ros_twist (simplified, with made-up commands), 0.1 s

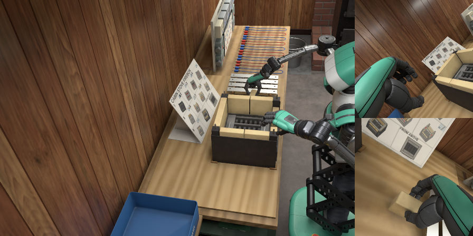R 500 -291 80, 1 12 -99, 99 -11 -1, 27, tips 15 25 124, 23 67 125, 7 67 125, -9 40 62, -21 40 56. L 360 361 407, 47 -33 -82, -68 46 -57, 42, tips 15 -18 125, 22 -75 126, 4 -75 125, -13 -76 122, -28 -77 109. Base. Camera 347 1456 1360, 27 -73 -63, -96 -26 -11

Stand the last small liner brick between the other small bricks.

right_twist: {linear: {x: -0.001, y: 0.000, z: 0.031}, angular: {x: 0.00, y: 0.00, z: 0.00}}
right_gripper: {position: 0.012}
right_thumb: {thumb_x: 0.000, thumb_y: 0.000, thumb_z: 0.000}
right_index: {index_x: 0.000, index_y: 0.000, index_z: 0.000}
right_middle: {middle_x: 0.000, middle_y: 0.000, middle_z: 0.000}
right_ring: {ring_x: 0.000, ring_y: 0.000, ring_z: -0.015}
right_little: {little_x: 0.000, little_y: 0.000, little_z: 0.000}
left_twist: {linear: {x: 0.000, y: 0.000, z: 0.000}, angular: {x: 0.00, y: 0.00, z: 0.00}}
left_gripper: {position: 0.042}
left_thumb: {thumb_x: 0.000, thumb_y: 0.000, thumb_z: 0.000}
left_index: {index_x: 0.000, index_y: 0.000, index_z: 0.000}
left_middle: {middle_x: 0.000, middle_y: 0.000, middle_z: 0.000}
left_ring: {ring_x: 0.000, ring_y: 0.000, ring_z: 0.000}
left_little: {little_x: 0.000, little_y: 0.000, little_z: 0.000}
cmd_vel: {linear: {x: 0.000, y: 0.000}, angular: {z: 0.00}}
